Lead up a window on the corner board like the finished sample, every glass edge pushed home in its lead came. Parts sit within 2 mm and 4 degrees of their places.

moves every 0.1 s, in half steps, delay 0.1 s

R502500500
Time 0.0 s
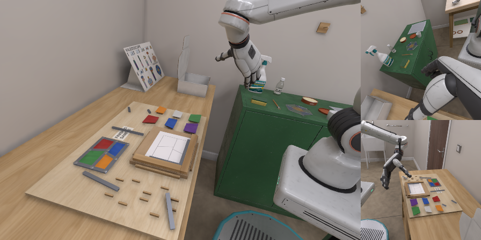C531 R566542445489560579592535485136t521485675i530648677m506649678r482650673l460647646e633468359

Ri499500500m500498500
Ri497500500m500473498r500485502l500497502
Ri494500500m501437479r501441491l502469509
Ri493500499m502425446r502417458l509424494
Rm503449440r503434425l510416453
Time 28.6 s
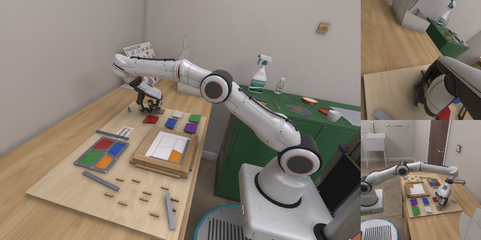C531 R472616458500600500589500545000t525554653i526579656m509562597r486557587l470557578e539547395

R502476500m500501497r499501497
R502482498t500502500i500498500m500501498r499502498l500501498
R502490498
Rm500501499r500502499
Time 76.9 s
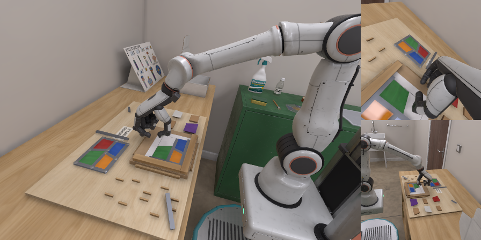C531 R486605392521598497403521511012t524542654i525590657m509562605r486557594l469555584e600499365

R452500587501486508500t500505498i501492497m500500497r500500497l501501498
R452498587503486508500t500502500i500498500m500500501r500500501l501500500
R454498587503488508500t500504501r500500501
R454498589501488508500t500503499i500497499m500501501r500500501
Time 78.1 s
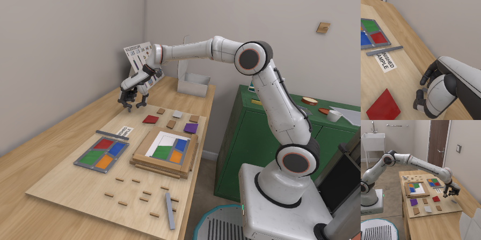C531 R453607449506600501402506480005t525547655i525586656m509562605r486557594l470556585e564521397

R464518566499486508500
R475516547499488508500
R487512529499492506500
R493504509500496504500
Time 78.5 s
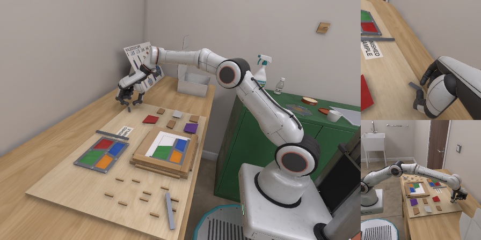C531 R446611462501600499404501470005t525547655i525586656m509562605r486557594l470556585e555538410

hold
hold
R502498498
hold
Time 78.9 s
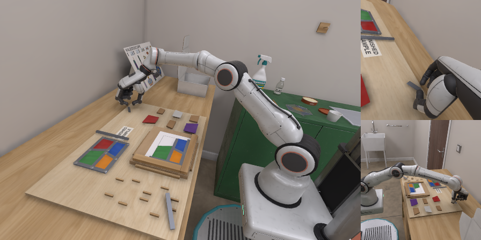C531 R445612463500600499405500469005t525547655i525586656m509562605r486557594l470556585e554541411

hold
hold
R502496496
hold
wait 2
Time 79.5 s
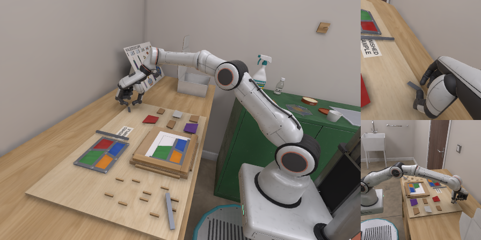C531 R445611463500600499405500469005t525547655i525586656m509562605r486557594l470556585e554540411

R499508488
R496518479
R496522479
R500518486
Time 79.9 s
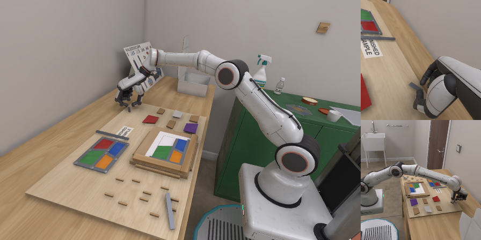C531 R445613460500600499405500470005t525547655i525586656m509562605r486557594l470556585e554539410

R501514492
R500510496
hold
R502502500
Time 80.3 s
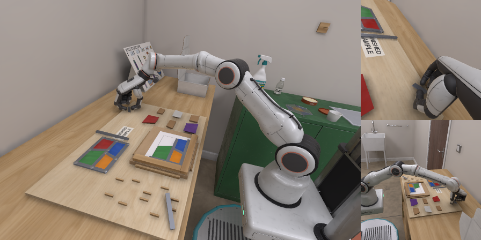C531 R444617459500600499405500469005t525547655i525586656m509562605r486557594l470556585e554539409

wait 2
Rt500507500i500496501
hold
Ri500496501
R502502498t500503500i501496500
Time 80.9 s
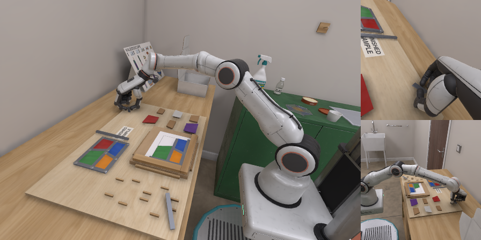C531 R444617459500600499405500469000t525553655i526583656m509561605r486557594l470556585e554539409

Rt500499499i500499499
Rt500501498i500498498m500500496r500500496l501500497
R502500498l501501496
R502492498t500503499i500498500m500500495r500500496
R502484498m500500495r500500496l501501496
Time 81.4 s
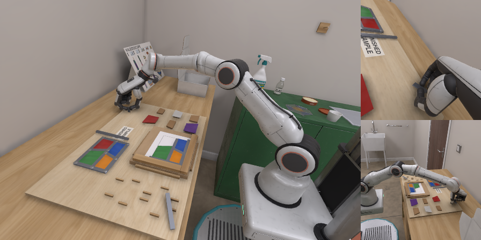C531 R444617459500600499405500470000t524553654i526581655m509562602r486557591l470556582e554539409

R502478500i500498500r500500496
R502476500i500498500m500500496r500501496l500501497
R502474498t500501500m500500496r500501496l500501497
R502480498t500502500i500498499m500500496l500501497
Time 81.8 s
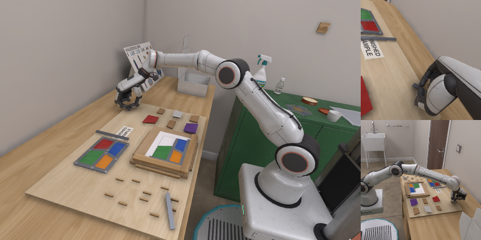C531 R444614459500600499405500470000t524555653i526579656m509562597r486557587l470557578e554538409

R502488498i500498499m500501497r499501497l500501497
Rr499502498
Rt500502499i500497499m500501499
hold
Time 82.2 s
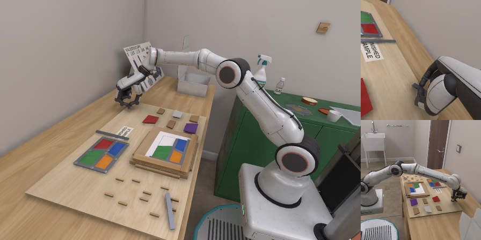C531 R444611459500600499405500470000t524556654i526579656m509563592r486559582l469559574e554538409

R502492496500504500500t500503499
R507484493500516500500
R512474485500528500500
R519470476502534500500
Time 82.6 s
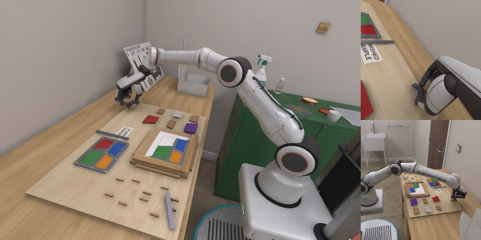C531 R445610458500600499403500475000t524556654i526579656m509563592r486560582l469559574e555535407

R528474465502536500500
R535482456500538500500
R542490446500538498500
R549494437500536498500
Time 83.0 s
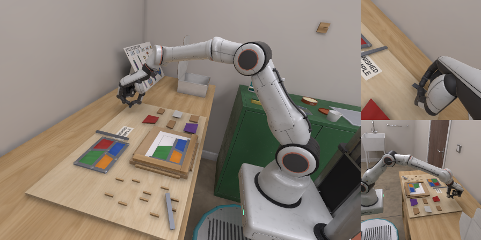C531 R449606453500600499400500498000t524556654i526579656m509563592r486560582l469559574e565520397

R557496426500536498500
R561498424500536498500
R561498424500534498500
R556498428500532496500
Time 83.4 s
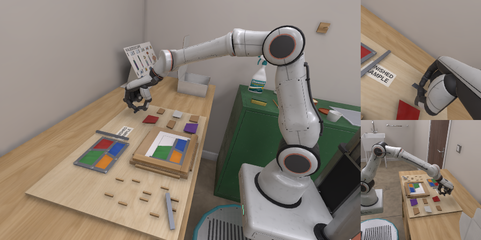C531 R462605437500600499405501530000t524556654i526579656m509563592r486560582l469559574e578507382

R554498430498532496500
R554498430498532496500
R556498430498532496500
R556498428498534496500
